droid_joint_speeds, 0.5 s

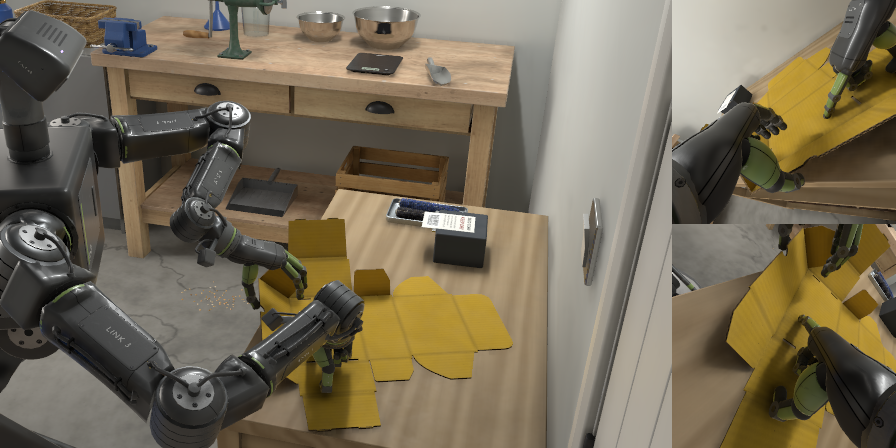R joints 61 42 -65 91 89 -73 -46, 477 -153 -5, 0 -13 -99, 6 99 -13, 62, tips 15 18 106, 26 146 94, 6 44 74, -10 40 66, -21 39 60. L joints 90 22 -107 130 30 -95 111, 416 27 58, 24 -1 -97, -97 4 -24, 70, tips 15 -5 124, 21 -89 126, 4 -90 125, -13 -90 122, -27 -88 110. Torso joints 341. Base. Camera 307 -1212 871, 15 87 -47, 99 -16 3

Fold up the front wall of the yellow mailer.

[-0.01, 0.00, 0.01, 0.00, -0.01, -0.01, 0.00, 0.52, 0.000, 0.000, 0.000, 0.000, 0.000, 0.000, 0.000, 0.000, 0.000, 0.000, 0.000, 0.000, 0.000, 0.000, 0.000, 0.02, 0.09, 0.25, -0.38, 0.55, 0.34, -0.47, 0.28, -0.002, -0.001, 0.000, 0.000, 0.000, 0.000, 0.000, 0.000, 0.000, 0.000, 0.000, 0.000, 0.000, 0.000, 0.000, 0.000, 0.000, 0.000, 0.000]
